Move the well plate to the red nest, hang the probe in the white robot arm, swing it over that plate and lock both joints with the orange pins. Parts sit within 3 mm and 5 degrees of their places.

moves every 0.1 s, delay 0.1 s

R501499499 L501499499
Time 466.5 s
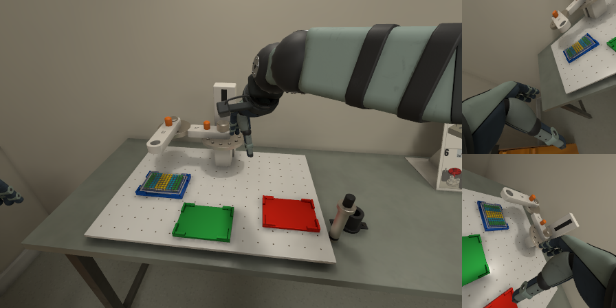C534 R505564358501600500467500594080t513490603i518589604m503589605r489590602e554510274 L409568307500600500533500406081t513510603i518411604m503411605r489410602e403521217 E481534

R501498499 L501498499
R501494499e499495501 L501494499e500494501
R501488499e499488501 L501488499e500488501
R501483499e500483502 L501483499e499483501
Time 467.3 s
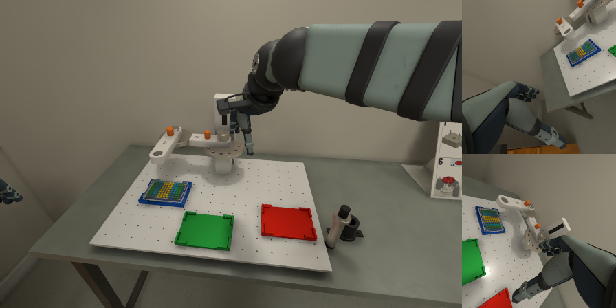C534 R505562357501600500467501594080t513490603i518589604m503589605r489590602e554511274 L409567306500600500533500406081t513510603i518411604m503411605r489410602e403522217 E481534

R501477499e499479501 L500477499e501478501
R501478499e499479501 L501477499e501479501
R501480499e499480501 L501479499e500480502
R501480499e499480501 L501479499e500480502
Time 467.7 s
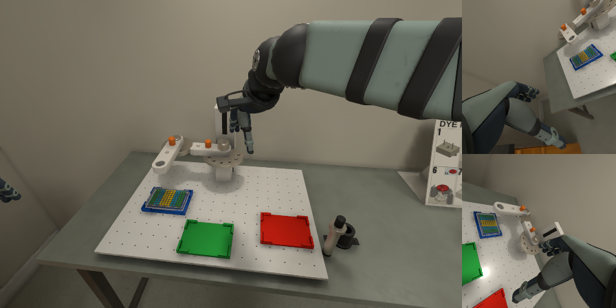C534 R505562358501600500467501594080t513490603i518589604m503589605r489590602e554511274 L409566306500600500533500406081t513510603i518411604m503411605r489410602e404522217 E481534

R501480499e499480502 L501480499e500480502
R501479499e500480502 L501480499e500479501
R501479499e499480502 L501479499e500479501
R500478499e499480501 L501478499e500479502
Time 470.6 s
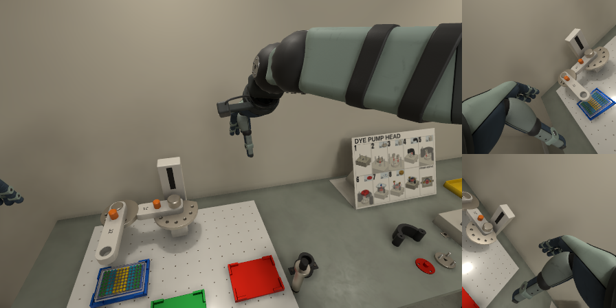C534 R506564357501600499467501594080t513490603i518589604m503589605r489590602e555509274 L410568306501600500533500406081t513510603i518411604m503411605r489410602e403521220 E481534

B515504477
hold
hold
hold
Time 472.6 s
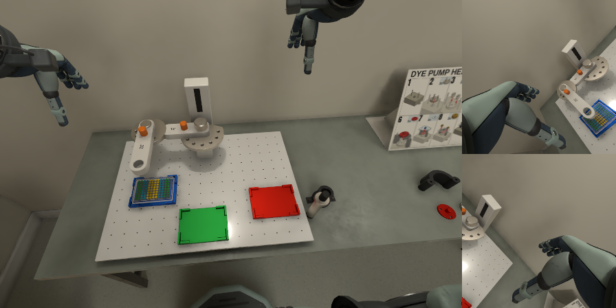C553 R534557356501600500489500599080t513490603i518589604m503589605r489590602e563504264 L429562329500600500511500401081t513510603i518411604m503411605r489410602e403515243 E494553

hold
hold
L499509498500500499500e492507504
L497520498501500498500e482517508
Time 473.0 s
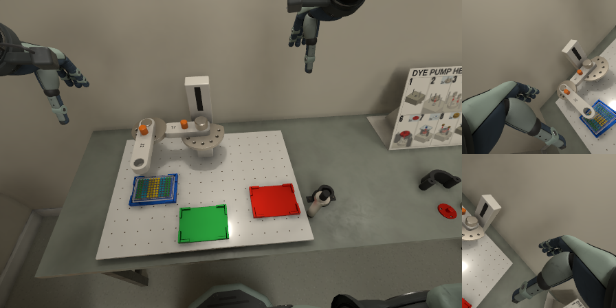C553 R535557356500600500489501599080t513490603i518589604m503589605r489590602e563503264 L429562329501600500511500401081t513510603i518411604m503411605r489410602e403515244 E494553

L492535498501500497500e471529512
L489546498501500496500e466539513
L487552497501500496500e468540508
L488553497502500496500e474537503
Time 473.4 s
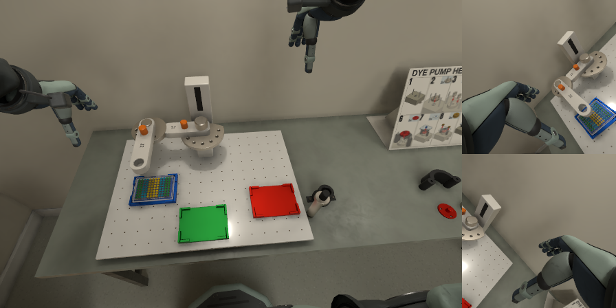C553 R535557356500600500489501599080t513490603i518589604m503589605r489590602e563503264 L426579329506600501511501401081t513510603i518411604m503411605r489410602e391527247 E494553

L490553497502500496500
L491553497501501496500
L490554497501501496500
L489554497502500495500
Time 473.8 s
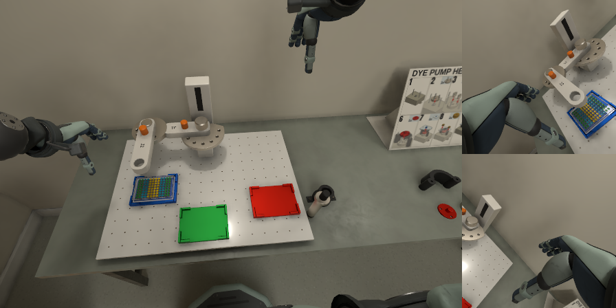C553 R535558356500600500489500599080t513490603i518589604m503589605r489590602e563503264 L421603328512599503510502400081t513510603i518411604m503410605r489410602e381543248 E494553

L489554497502500495500
L490554498501500496500
L494553499501500496500
L500551500501500496500
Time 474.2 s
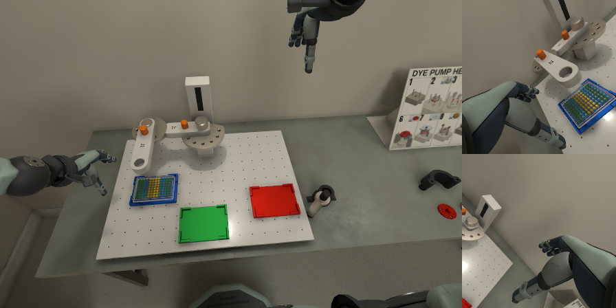C553 R535557356501600500489500599080t513490603i518589604m503589605r489590602e563503264 L417627328518598505510503401081t513510603i518411604m503410605r489410602e376558245 E494553

L510545504502500497500
L521538508501500498500
L530530510
L534521511501500499500
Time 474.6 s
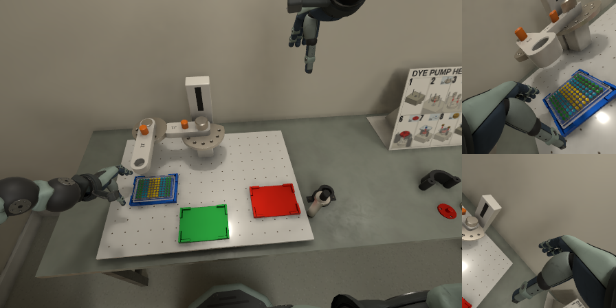C553 R535558356501600500489500599080t513490603i518589604m503589605r489590602e563503264 L422646330522597505510503401081t513510603i518411604m503410605r489410602e377562253 E494553

L529514508
L521508505
L511503502
L504500500
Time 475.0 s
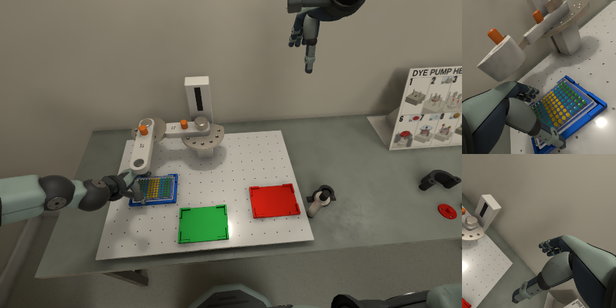C553 R535558356501600500489501599080t513490603i518589604m503589605r489590602e563503263 L433652333522597506510504401081t513510603i518411604m503410605r489410602e383562267 E494553

hold
hold
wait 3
L501498498
hold
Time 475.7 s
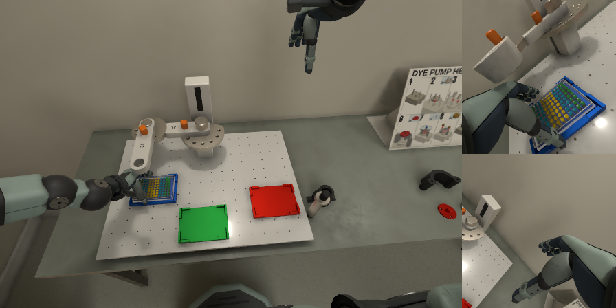C553 R535558356501600500489501599080t513490603i518589604m503589605r489590602e563503264 L433652334522597506510504401081t513510603i518411604m503410605r489410602e383562269 E494553

hold
hold
L502503503
L503507506
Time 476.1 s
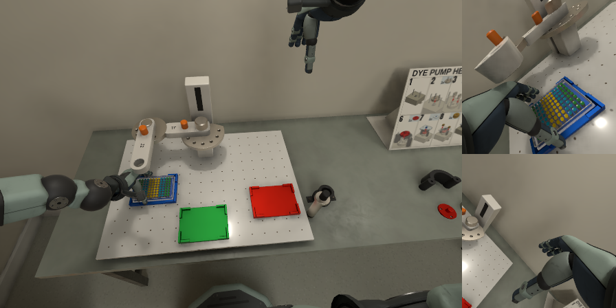C553 R535558356501600500489500599080t513490603i518589604m503589605r489590602e563503264 L433652334522597507510504401081t513510603i518411604m503410605r489410602e383562269 E494553

L503510506500501500500
L503511504
L502509502
L501507500
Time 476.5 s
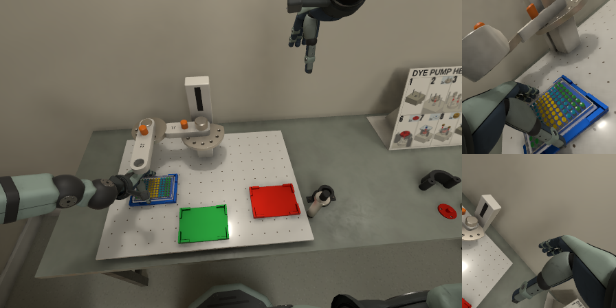C553 R535558356501600500489501599080t513490603i518589604m503589605r489590602e563503263 L434656336522597506509504401081t513510603i518411604m503410605r489410602e385564272 E494553

hold
L501501499
hold
hold
Lt500499501i500502501m500502500r500502500
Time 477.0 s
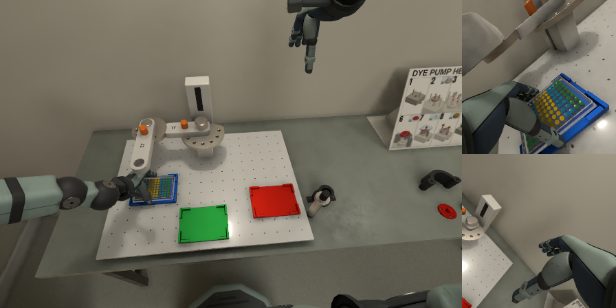C553 R535558356501600500489500599080t513490603i518589604m503589605r489590602e563503263 L434658337522597506509504401081t513510603i518411604m503411605r489410602e386565273 E494553

Lt500496501i500505501m500505500r500505500
Lt500496501m500505500r500505500
Lt500494501i500505500m500505500r500505500
Lt500497501i500500501m500505500r500505500
Lt500494501i500502500m500501500r500501500
Lt500487502i500506501m500502500r500501500
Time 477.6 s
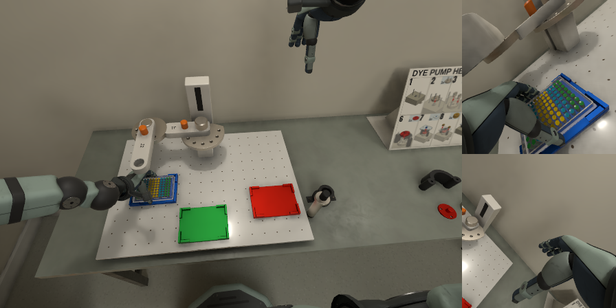C553 R535558356501600500489501599080t513490603i518589604m503589605r489590602e563503264 L434658337522597506509504401080t513508604i518415605m503416605r490416602e386565273 E494553

Lt500489502i500505501m500501500
Lt499490502i500505501m500503500r500502501
Lt499489502
Li500506502
Lt500488502
Lt500487502i500507501m500504501r500501500
R501501498t500501501i500498501m500498500r500498500 L500499499
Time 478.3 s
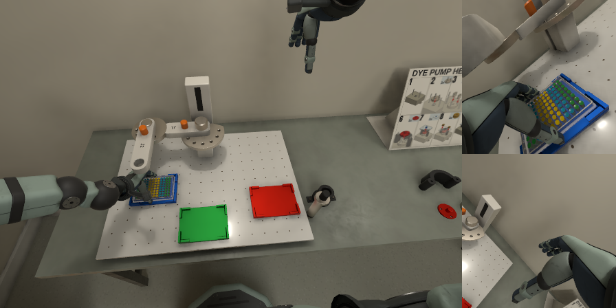C553 R535558356501600500489500599080t513490603i518589604m503589605r489590602e563503264 L434658337522597506509504401078t513506604i518416606m503416605r490416602e386565274 E494553

R503505496500498500500t500505501i500495501m500495500r500495500 L500495499t499485502i500509501r500502500
R506511492500496500500t500508501i500492501m500492500r500492500e518504502 L501491499t499484502m500505500
R511521486500492500500t500510501i500491500m500490500r500490500e535509503 L501488499t500482502i500510502r500503500
R516530481500489500500t500511500i500490500m500489500r500490500e545514504 L501489498
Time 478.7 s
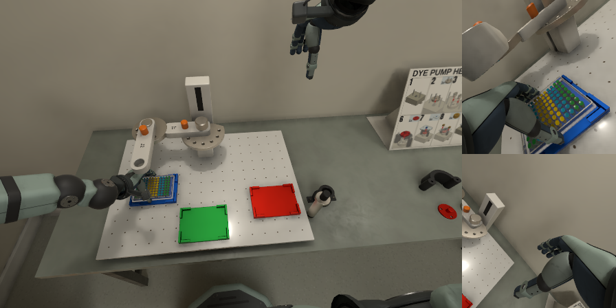C553 R536561354501600500485501599074t513496604i518582606m503583605r490583602e567504263 L434656336522597506509504401077t512506604i518417605m503416605r490416602e386564273 E494553

R518535479500488500500t500511500i500490500m500489500r500489500e548519503 L501490492t500480502i499511502m500506501r500503501
R518537478500487500500t500511500i500489500m500489500r500489500e547523503 L501492484t500479502i499512502r500504501
R517537477500487500500t500502500i500499500m500499500r500494500e545526502 L504493473t501478501m500507500
R516537477500486500500t500511499i500495500m500497500r500495500e543529501 L511493465
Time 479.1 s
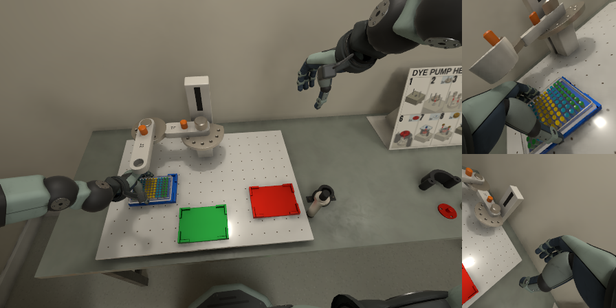C553 R543577345501600500467501594047t513509605i518569605m503570605r490570602e587512264 L434652332522597506509504401076t513505604i517417606m503416606r489416602e383562269 E494553

R516537477500486500500t500500499i500498500r500499500e541533500 L528494472
R517538478500487500500t500503500i500495500m500495500r500497500e539537500 L545495485e524493536
R518538479500488500500t500503500m500499500e537541498 L555497495i500513501e541489554
R518538479499488500500t501519497i500490499m500495499e535546497 L557497501e555488558
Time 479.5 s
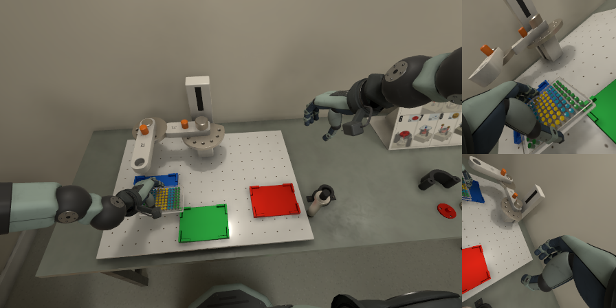C553 R550593336501600500448500586042t513512604i518566606m503567605r490567602e606526264 L448650323522597506510504401076t513505604i517416606m503416605r489416602e386561273 E494553

R517536478499489500500t500500501i500499500m500498500e532551495 L557497502t499478502e565488555
R515535477500491500500t500496501m500498500e528555494 L557497501e571491547
R514533477500493500500e524559492 L556497500499500500500e573494537
R513532477500494500500e518563491 L556497500e570497526
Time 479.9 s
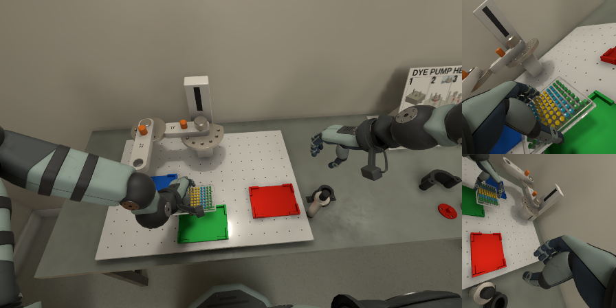C553 R556609327500600500436500577035t513516605i518564605m503565605r490565602e619548261 L472649323522597506509504401076t513505604i517417605m503417605r489417602e412556295 E494553

R512531478500496500500 L555498500
R511528480499497500500e505560489 L554498500
R508521485e501540489 L552499501
R504513489e500521491 L551502501500500499500
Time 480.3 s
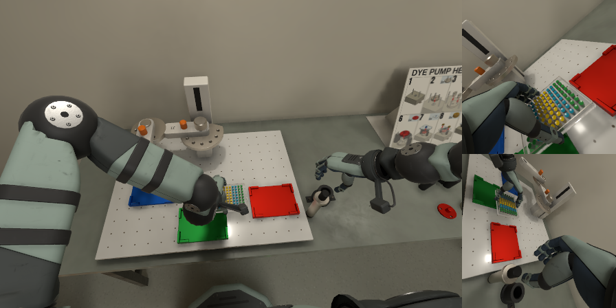C553 R562622319500600500432500573037t513514605i518564606m503565605r490565602e624578256 L496648325521598506509504401076t513505604i517417605m503417605r489417602e441556303 E494553

R501506494e500507496 L549504501
L547505501
L546506501e537520496
L543507501e530528497
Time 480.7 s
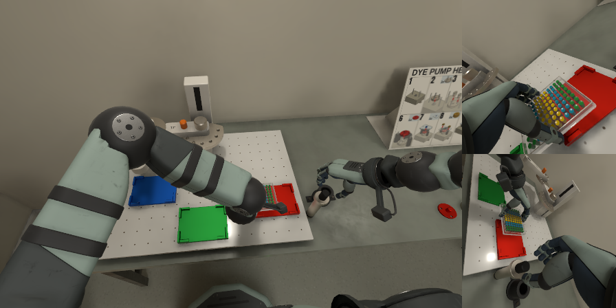C553 R563624317500600500431500573037t513514605i518564606m503565605r490565602e624583254 L518650326522597506509504400076t513505604i517417605m503417605r489417602e461560303 E494553

L533506500e521525497
L521504500e513520498
L509501500e505511499
hold
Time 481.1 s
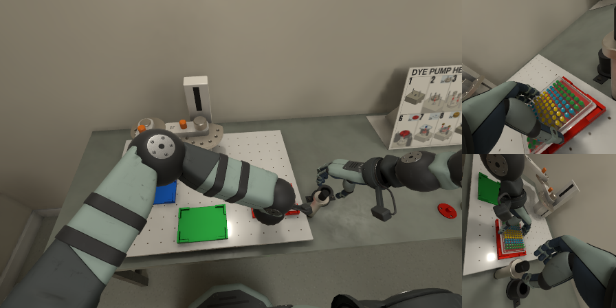C553 R562624317500600499432500573037t513514605i518564606m503565605r490565602e624582254 L530653327522597506509504400076t513505604i517417605m503417605r489417602e470570302 E494553

hold
hold
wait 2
R499498498 L498500499
L497500499
